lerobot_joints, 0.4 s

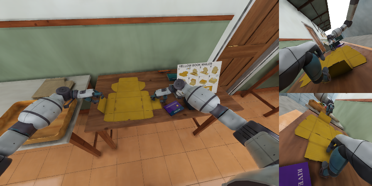R joints 50 48 -38 89 91 -60 -59, 684 -253 782, 5 14 -99, 31 94 15, 26, tips 25 26 132, 25 90 135, 8 54 93. L joints 58 46 -44 74 133 -69 -92, 708 228 860, 5 -61 -79, -5 79 -61, 18, tips 24 -31 131, 26 -84 134, 8 -54 88. Torso joints 494. Base. Head -9 47. Camera 184 -12 1460, 67 -10 -73, -15 -99 0
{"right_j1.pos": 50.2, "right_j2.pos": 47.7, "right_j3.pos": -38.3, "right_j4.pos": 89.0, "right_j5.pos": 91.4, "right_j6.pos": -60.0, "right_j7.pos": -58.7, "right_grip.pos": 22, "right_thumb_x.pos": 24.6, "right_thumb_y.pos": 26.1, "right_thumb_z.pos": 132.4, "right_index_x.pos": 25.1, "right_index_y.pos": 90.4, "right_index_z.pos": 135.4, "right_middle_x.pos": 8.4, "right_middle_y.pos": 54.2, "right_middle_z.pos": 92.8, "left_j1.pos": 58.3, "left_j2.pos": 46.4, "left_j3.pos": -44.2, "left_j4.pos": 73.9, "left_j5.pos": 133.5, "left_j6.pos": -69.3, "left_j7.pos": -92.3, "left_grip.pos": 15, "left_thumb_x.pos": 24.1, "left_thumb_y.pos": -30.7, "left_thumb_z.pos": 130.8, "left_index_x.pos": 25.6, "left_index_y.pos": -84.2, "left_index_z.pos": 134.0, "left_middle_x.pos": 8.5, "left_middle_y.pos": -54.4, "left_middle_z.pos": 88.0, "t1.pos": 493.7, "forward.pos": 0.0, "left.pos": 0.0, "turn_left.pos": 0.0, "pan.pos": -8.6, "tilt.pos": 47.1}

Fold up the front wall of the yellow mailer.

{"right_j1.pos": 49.9, "right_j2.pos": 47.4, "right_j3.pos": -38.2, "right_j4.pos": 89.0, "right_j5.pos": 91.5, "right_j6.pos": -59.5, "right_j7.pos": -58.6, "right_grip.pos": 17, "right_thumb_x.pos": 27.0, "right_thumb_y.pos": 31.6, "right_thumb_z.pos": 131.3, "right_index_x.pos": 25.1, "right_index_y.pos": 90.6, "right_index_z.pos": 135.4, "right_middle_x.pos": 8.4, "right_middle_y.pos": 54.2, "right_middle_z.pos": 93.4, "left_j1.pos": 59.1, "left_j2.pos": 45.8, "left_j3.pos": -46.3, "left_j4.pos": 73.7, "left_j5.pos": 132.5, "left_j6.pos": -69.0, "left_j7.pos": -92.4, "left_grip.pos": 8, "left_thumb_x.pos": 24.5, "left_thumb_y.pos": -36.7, "left_thumb_z.pos": 131.7, "left_index_x.pos": 26.3, "left_index_y.pos": -77.0, "left_index_z.pos": 133.3, "left_middle_x.pos": 8.5, "left_middle_y.pos": -54.4, "left_middle_z.pos": 84.9, "t1.pos": 493.5, "forward.pos": 0.0, "left.pos": 0.0, "turn_left.pos": 0.0, "pan.pos": -8.6, "tilt.pos": 47.1}
